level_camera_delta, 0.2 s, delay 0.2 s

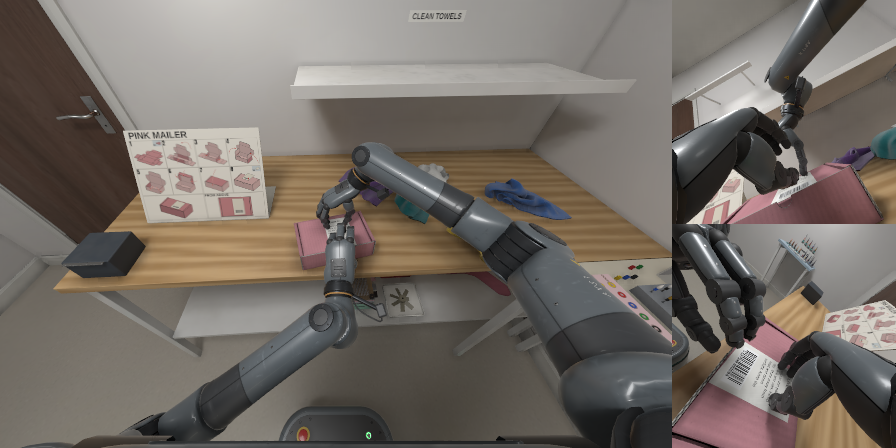R 2 481 477, 0 100 1, -99 0 -15, 36, tips 17 21 124, 26 75 125, 6 73 124, -15 73 121. L 33 450 381, 12 44 89, 11 89 -45, 30, tips 18 -23 124, 26 -70 125, 6 -70 125, -13 -40 66. Base. Head 0 46. Camera 564, 0 72 70, 100 0 0

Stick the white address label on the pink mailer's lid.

R501510500499500500501t499500500i500500501m500500500r500500500 L460480463500500500499t499500500i500500500m500500500r500500500 B500500500 E499500
